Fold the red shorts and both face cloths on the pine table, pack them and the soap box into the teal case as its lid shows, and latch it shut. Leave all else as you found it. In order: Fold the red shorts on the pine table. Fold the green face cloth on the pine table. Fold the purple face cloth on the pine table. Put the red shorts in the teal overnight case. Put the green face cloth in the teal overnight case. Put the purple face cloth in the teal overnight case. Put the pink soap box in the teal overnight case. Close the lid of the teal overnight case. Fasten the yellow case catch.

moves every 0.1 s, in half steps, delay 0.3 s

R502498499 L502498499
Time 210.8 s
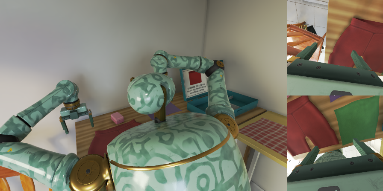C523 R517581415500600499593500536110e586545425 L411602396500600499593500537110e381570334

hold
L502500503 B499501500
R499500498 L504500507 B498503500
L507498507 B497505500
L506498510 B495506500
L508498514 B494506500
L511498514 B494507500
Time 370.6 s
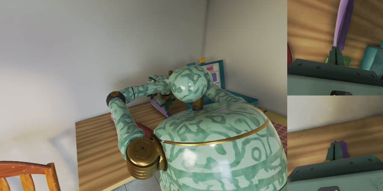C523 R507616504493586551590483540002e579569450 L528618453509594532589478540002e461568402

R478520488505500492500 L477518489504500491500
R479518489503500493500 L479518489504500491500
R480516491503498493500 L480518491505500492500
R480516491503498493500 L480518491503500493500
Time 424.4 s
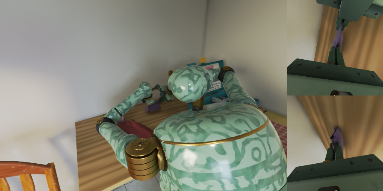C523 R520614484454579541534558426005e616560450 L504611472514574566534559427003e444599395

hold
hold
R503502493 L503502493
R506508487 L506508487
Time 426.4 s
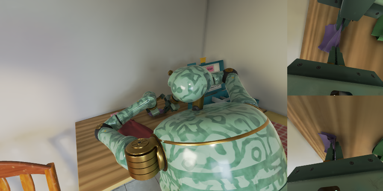C523 R527627469455582537535554424005e621563450 L510623458516577562536554424003e442605391

hold
hold
R504494488497500499519 L504494488499500498521
R510492478493500497523 L509492476496500498525
R513490471492500495500 L511490472492500498500
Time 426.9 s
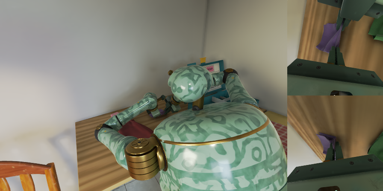C523 R528628467455582536536553423005e622564450 L511625456516578561536553423003e442606391

R513492471490500495500 L511490472488500496500
R510492475487500494500 L511490477487500494500
R508490479486500492505 L507488481486500492505
R507488484486500492500 L504486488484500493500
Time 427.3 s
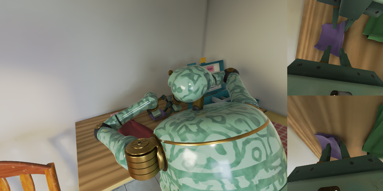C523 R529627464457584533536550421028e623563450 L512624453517579559536551422028e442604391

R504484491484500493503 L503484493484500493503
R503480493484500493500 L502480496484500493500
R502480492486500492500 L501478494484500493500
R500478493486500492500 L499476494484500493500
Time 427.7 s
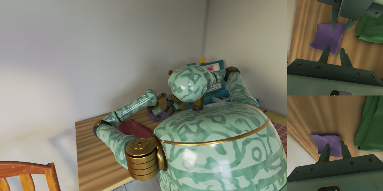C523 R532625459461589524539539416033e623561449 L514621449522584550539539417033e441600392

R500476493486500492504 L500476496487500494504
R501476494487500494500 L500474496487500494500
R501476494488500496500 L500474496487500494500
R500476496488500496500 L498476497490500495500
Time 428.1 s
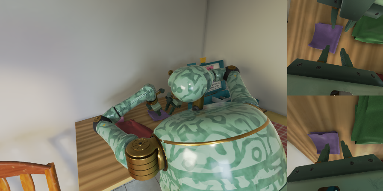C523 R532621457466593513541527413036e622559449 L514617448526588539541527413036e442595393

R498478497490500495500 L498478497491500496500
R498486497 L498486497
hold
hold
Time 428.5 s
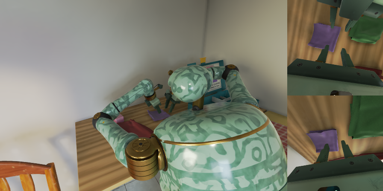C523 R532616456470595504541516410040e620557448 L514611447530590531542517411040e442590394

hold
B496502500
B485507499
B471513499
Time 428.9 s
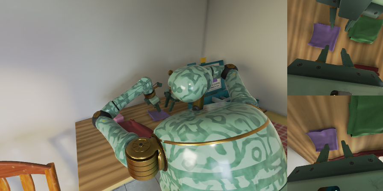C523 R532614456471596501542514410040e619557448 L514610447531591529542514410040e442588394

B462519497
L503494493 B460523492
L500500500499500498500 B465522492
B477512500
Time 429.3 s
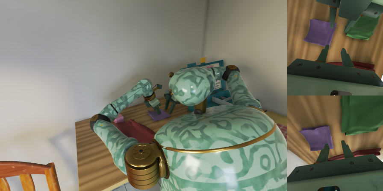C523 R531615447471596501543514411040e619557442 L513610438530591529543514411040e442588386

hold
L503502505
hold
hold
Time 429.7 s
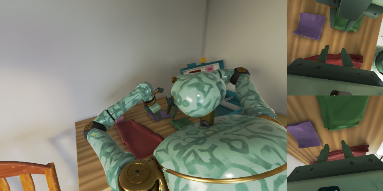C523 R531614433472596502541514410040e618557424 L513609424532590529541514410040e441588372

hold
hold
hold
hold
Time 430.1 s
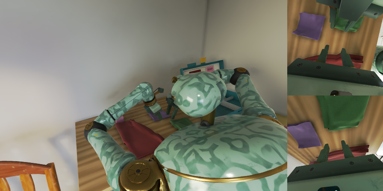C523 R531614433471596502541514410040e618557424 L513610424532591529542514410040e441588371

R485496495501500497506 L481498493497500502506
R471496492499500494513 L459500487495500503512
R462496488498502492500 L444500485493500504500
R458496488496502490506 L440502483491500505506
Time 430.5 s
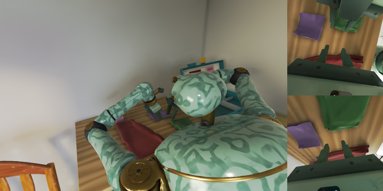C523 R531614433472596502541514410040e619557425 L513610424531591528541514410040e441588371

R457496487498500489500 L438502479490500506500
R454496486498500489505 L433502478491500508505
R451496485498502489500 L430502477489500509500
R450498484497502488500 L430504477488500507503
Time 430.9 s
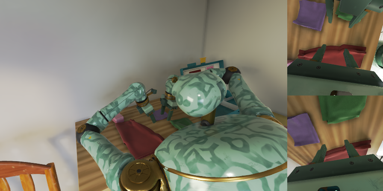C523 R523614431478598500541509409059e608554425 L501610421528593523541510409058e436587366

R451500481497502488500 L429504476488500507500
R451500481498502489500 L429504473488500507500
R452504480499500494500 L434508473490500506500
R454510479498500497503 L437514473493500507500e476508465
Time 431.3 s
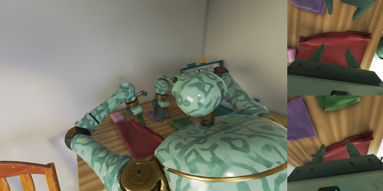C523 R512613427487599498541503409064e592553424 L486611416524596515541504409066e429585358

R458516481 L444522478e479520466
R463520485 L454530482
R468520487 L462532484
R474520488 L468532487
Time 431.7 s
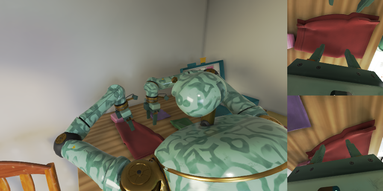C523 R501615423493600496541499409067e578554420 L471614410519598509541500409066e423585350

R484510493 L481518493
L495504496
hold
hold
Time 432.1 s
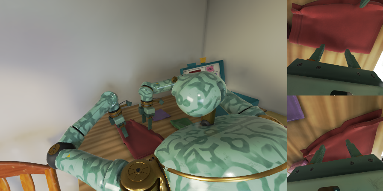C523 R495620421493600496540499409067e571557419 L463621407519598509541500409066e420590343

hold
Le498480497
Le495462489
Le496456490
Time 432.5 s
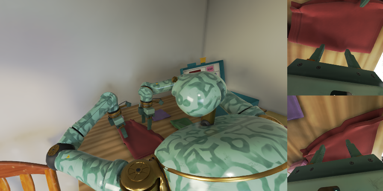C523 R495620421492600496541500409067e570557419 L463621407519598509541500409066e419590342

Le498452489
Le500452488
Le503452489
L501498497e505456492
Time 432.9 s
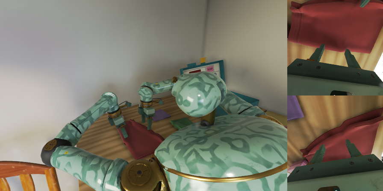C523 R495619421492600496541500409067e570557419 L463621407519598509541501409066e419584341

Le504470495
hold
L502498499500500500500
hold
